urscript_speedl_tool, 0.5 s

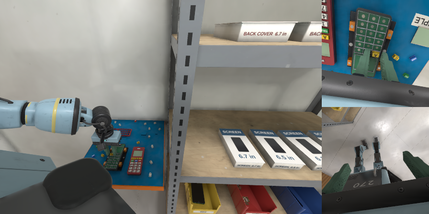R 224 190 -37, 0 100 -1, 78 0 -63, 110. L -235 506 411, -1 100 1, -100 -1 4, 23. Base. Head 39 32. Camera 547, 0 52 85, 100 0 0

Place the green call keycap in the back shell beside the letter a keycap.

speedl(in_tool([0.000, 0.000, 0.000, 0.00, 0.00, 0.00]), a=5) # right
rq_move(0) # right
speedl(in_tool([-0.014, 0.029, -0.028, 0.00, 0.00, 0.09]), a=5) # left
rq_move(202) # left
set_base([0.000, 0.000, 0.000])
set_head([0.00, 0.00])
